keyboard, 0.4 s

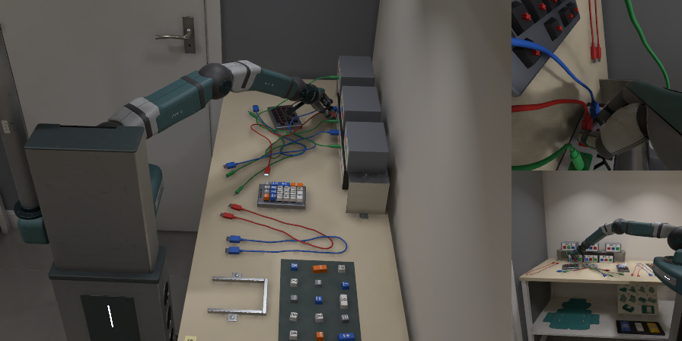R 264 1145 1852, 67 74 -2, 11 -7 99, 1, tips 24 35 124, 16 58 126, 7 45 63. Base. Camera 1184, 0 60 80, 100 0 0

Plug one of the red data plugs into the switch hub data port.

> x1 thumb -2 0 1
